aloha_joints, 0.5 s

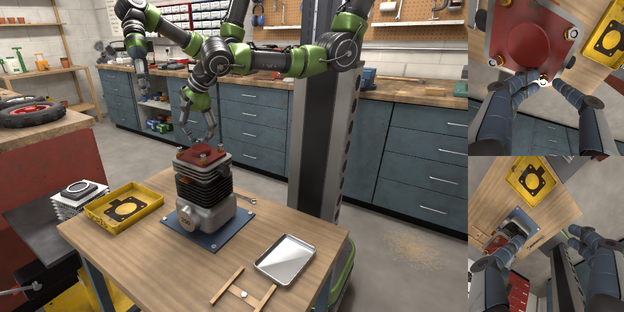R joints 22 15 107 41 -106 121, 535 -335 384, 0 0 -100, -59 -81 0, 70, tips 0 -45 145, 12 43 147, -12 43 146. L joints -36 19 79 24 -65 141, 512 -141 255, 0 -1 -100, 33 -94 0, 19, tips 0 19 145, 12 -18 146, -12 -18 147. Torso joints 830. Base. Camera 1027 395 549, -70 -56 -44, -61 79 -4
[-0.623, 0.329, 1.379, 0.424, -1.138, 2.466, 0.15, 0.000, 0.019, 0.145, 0.012, -0.018, 0.146, -0.012, -0.018, 0.147, 0.393, 0.260, 1.870, 0.707, -1.848, 2.111, 0.56, 0.000, -0.045, 0.145, 0.012, 0.043, 0.147, -0.012, 0.043, 0.146, 0.830, 0.000, 0.000, 0.000]

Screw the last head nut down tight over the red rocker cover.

[-0.620, 0.335, 1.366, 0.457, -1.157, 2.389, 0.08, 0.000, 0.014, 0.145, 0.012, -0.014, 0.146, -0.012, -0.013, 0.147, 0.393, 0.260, 1.871, 0.707, -1.848, 2.111, 0.56, 0.000, -0.045, 0.145, 0.012, 0.043, 0.147, -0.012, 0.043, 0.146, 0.830, 0.000, 0.000, 0.000]
